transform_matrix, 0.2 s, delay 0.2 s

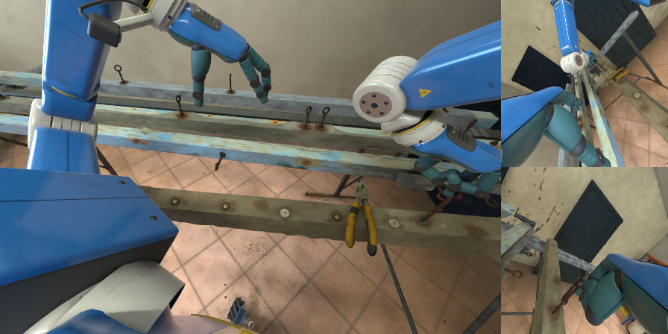R 472 -165 1232, 4 -34 -94, -16 -93 33, 0, tips 21 44 80, 17 48 125, 6 44 74. L 402 233 1340, 19 1 -98, -50 86 -9, 96, tips 15 13 123, 21 -106 124, 4 -107 125. Camera 128 44 1508, 61 33 -73, 48 -88 0
right matrix: 0.986 -0.162 0.038 0.472 -0.140 -0.930 -0.340 -0.165 0.090 0.330 -0.940 1.232; gripper: 0.000; thumb: 0.021 0.044 0.080; index: 0.017 0.048 0.125; middle: 0.006 0.044 0.074
left matrix: -0.847 -0.496 0.192 0.402 -0.504 0.864 0.009 0.233 -0.171 -0.089 -0.981 1.340; gripper: 0.096; thumb: 0.015 0.013 0.123; index: 0.021 -0.106 0.124; middle: 0.004 -0.107 0.125

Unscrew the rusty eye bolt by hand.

right matrix: 0.985 -0.166 0.038 0.461 -0.144 -0.930 -0.338 -0.177 0.091 0.328 -0.940 1.232; index: 0.016 0.056 0.125; middle: 0.006 0.043 0.074
left matrix: -0.846 -0.496 0.195 0.399 -0.504 0.864 0.012 0.228 -0.174 -0.088 -0.981 1.342; thumb: 0.015 0.012 0.122; index: 0.021 -0.105 0.124
